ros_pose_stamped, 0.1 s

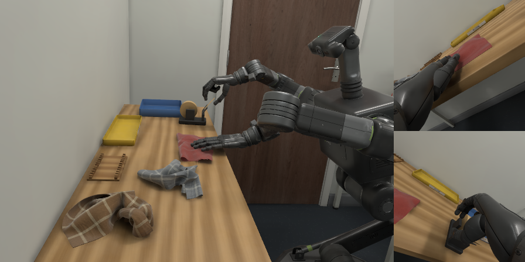R 527 -335 932, 42 -3 -91, 90 -7 42, 30, tips 15 24 124, 24 69 125, 6 70 125, -10 40 66, -21 39 59. L 527 -99 758, 42 -7 -91, -91 0 -42, 30, tips 55 -104 75, 27 -144 97, 4 -154 101, -18 -146 96, -40 -123 85. Base. Camera 710 984 1231, -9 -94 -32, -100 8 6
right_pose: {position: {x: 0.5268, y: -0.3345, z: 0.9325}, orientation: {x: 0.715, y: 0.665, z: 0.149, w: 0.156}}
right_gripper: {position: 0.0303}
right_thumb: {thumb_x: 0.0149, thumb_y: 0.0241, thumb_z: 0.1241}
right_index: {index_x: 0.0238, index_y: 0.0693, index_z: 0.1251}
right_middle: {middle_x: 0.0062, middle_y: 0.0696, middle_z: 0.1250}
right_ring: {ring_x: -0.0099, ring_y: 0.0400, ring_z: 0.0659}
right_little: {little_x: -0.0211, little_y: 0.0391, little_z: 0.0593}
left_pose: {position: {x: 0.5274, y: -0.0991, z: 0.7577}, orientation: {x: -0.684, y: 0.696, z: -0.176, w: 0.127}}
left_gripper: {position: 0.0300}
left_thumb: {thumb_x: 0.0554, thumb_y: -0.1036, thumb_z: 0.0747}
left_index: {index_x: 0.0268, index_y: -0.1437, index_z: 0.0968}
left_middle: {middle_x: 0.0045, middle_y: -0.1536, middle_z: 0.1014}
left_ring: {ring_x: -0.0177, ring_y: -0.1456, ring_z: 0.0962}
left_little: {little_x: -0.0396, little_y: -0.1232, little_z: 0.0849}
base: {forward: 0.0000, left: 0.0000, turn_left: 0.000}

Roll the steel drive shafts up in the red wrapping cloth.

right_pose: {position: {x: 0.5268, y: -0.3345, z: 0.9326}, orientation: {x: 0.715, y: 0.665, z: 0.149, w: 0.156}}
right_gripper: {position: 0.0302}
right_thumb: {thumb_x: 0.0146, thumb_y: 0.0234, thumb_z: 0.1243}
right_index: {index_x: 0.0236, index_y: 0.0698, index_z: 0.1252}
right_middle: {middle_x: 0.0062, middle_y: 0.0696, middle_z: 0.1251}
right_ring: {ring_x: -0.0100, ring_y: 0.0402, ring_z: 0.0655}
right_little: {little_x: -0.0208, little_y: 0.0391, little_z: 0.0593}
left_pose: {position: {x: 0.5271, y: -0.0990, z: 0.7557}, orientation: {x: -0.686, y: 0.696, z: -0.173, w: 0.122}}
left_gripper: {position: 0.0292}
left_thumb: {thumb_x: 0.0559, thumb_y: -0.1038, thumb_z: 0.0747}
left_index: {index_x: 0.0268, index_y: -0.1433, index_z: 0.0972}
left_middle: {middle_x: 0.0045, middle_y: -0.1521, middle_z: 0.1024}
left_ring: {ring_x: -0.0177, ring_y: -0.1421, ring_z: 0.1002}
left_little: {little_x: -0.0401, little_y: -0.1224, little_z: 0.0858}
base: {forward: 0.0000, left: 0.0002, turn_left: 0.000}
